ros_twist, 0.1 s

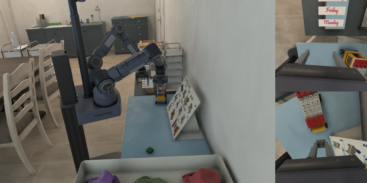R 522 20 145, -1 0 -100, 82 -57 0, 25. L 463 270 112, 0 0 -100, 91 -41 0, 80. Base. Camera -108 -1428 883, 26 87 -42, 94 -32 -7

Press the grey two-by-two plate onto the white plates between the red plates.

right_twist: {linear: {x: 0.097, y: 0.214, z: 0.023}, angular: {x: -0.01, y: -0.02, z: 0.33}}
right_gripper: {position: 0.014}
left_twist: {linear: {x: 0.000, y: 0.000, z: 0.000}, angular: {x: 0.00, y: 0.00, z: 0.00}}
left_gripper: {position: 0.080}
cmd_vel: {linear: {x: 0.000, y: 0.000}, angular: {z: 0.00}}
